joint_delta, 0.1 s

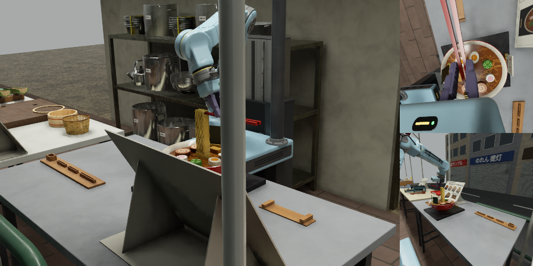R joints -65 34 -46 81 30 82 73, 488 420 238, -2 46 -89, 100 4 0, 14. Torso joints 449. Base. Camera 1310 1266 540, -64 -71 -29, -74 67 -3

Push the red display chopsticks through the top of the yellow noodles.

R502495500508499498495494 B500500500
